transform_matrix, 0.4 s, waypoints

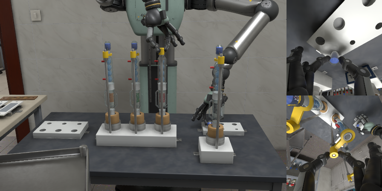R 582 52 416, 15 20 -97, -67 74 5, 17, tips 0 -19 144, 23 89 139, 0 16 147, -23 90 139. L 445 262 49, 19 -19 -96, 71 70 0, 21, tips 0 20 144, 23 -85 142, 0 -18 146, -23 -78 145. Base. Camera 1784 99 611, -95 -10 -31, -9 100 -3
right matrix: -0.724 -0.673 0.154 0.582 -0.643 0.738 0.205 0.052 -0.251 0.049 -0.967 0.416; gripper: 0.017; thumb: 0.000 -0.019 0.144; index: 0.023 0.089 0.139; middle: 0.000 0.016 0.147; ring: -0.023 0.090 0.139
left matrix: -0.676 0.713 0.189 0.445 0.687 0.701 -0.189 0.262 -0.267 0.002 -0.964 0.049; gripper: 0.021; thumb: 0.000 0.020 0.144; index: 0.023 -0.085 0.142; middle: 0.000 -0.018 0.146; ring: -0.023 -0.078 0.145
base: 0.000 0.000 0.000

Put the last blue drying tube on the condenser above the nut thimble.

right matrix: -0.717 -0.681 0.150 0.582 -0.651 0.730 0.205 0.052 -0.249 0.050 -0.967 0.409; gripper: 0.001; thumb: 0.000 -0.017 0.144; middle: 0.000 0.012 0.146; ring: -0.023 0.089 0.139
left matrix: -0.676 0.713 0.189 0.445 0.687 0.701 -0.189 0.262 -0.267 0.002 -0.964 0.050; gripper: 0.005; thumb: 0.000 0.012 0.141; index: 0.023 -0.084 0.143; middle: 0.000 -0.004 0.141; ring: -0.023 -0.079 0.145
